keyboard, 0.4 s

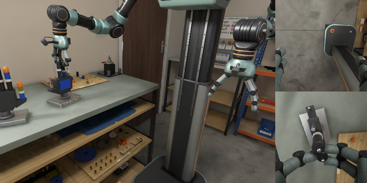R -361 190 812, -7 100 7, -77 -10 63, 8, tips 0 -14 129, 12 11 130, -12 11 131. L 350 229 555, 0 100 0, -74 0 68, 126, tips 0 75 145, 12 -74 147, -12 -74 147. Base. Camera 1226, 1 36 93, 100 -4 0

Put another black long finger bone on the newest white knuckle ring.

R> z4 thumb 0 -9 3 index 0 8 3 middle 0 9 3
